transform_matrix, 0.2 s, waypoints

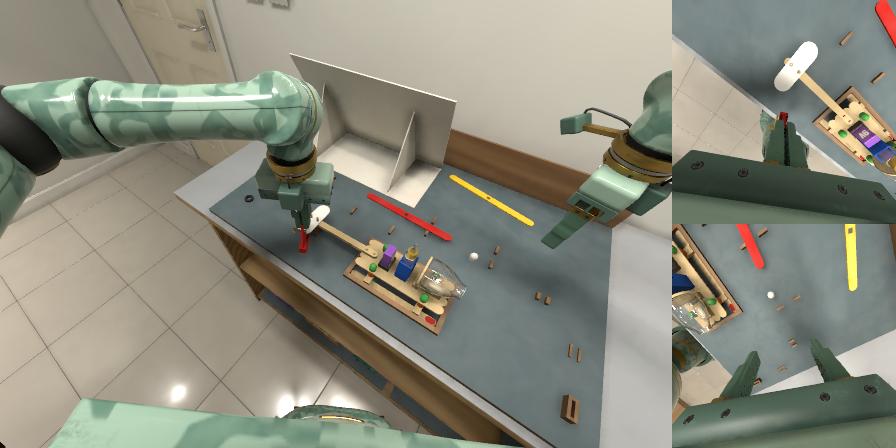R 423 -333 191, 0 -1 -100, 68 -73 0, 69. L 435 94 145, 0 0 -100, -4 -100 0, 3. Base. Camera 143 7 513, 62 6 -78, 9 -100 0
right matrix: 0.734 0.679 -0.002 0.423 0.679 -0.734 -0.007 -0.333 -0.006 0.004 -1.000 0.191; gripper: 0.069
left matrix: 0.999 -0.042 -0.002 0.435 -0.042 -0.999 -0.004 0.094 -0.002 0.004 -1.000 0.145; gripper: 0.003
base: 0.000 0.000 0.000

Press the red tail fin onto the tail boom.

left matrix: 0.970 0.243 0.007 0.459 0.243 -0.970 -0.002 0.096 0.007 0.004 -1.000 0.149; gripper: 0.000
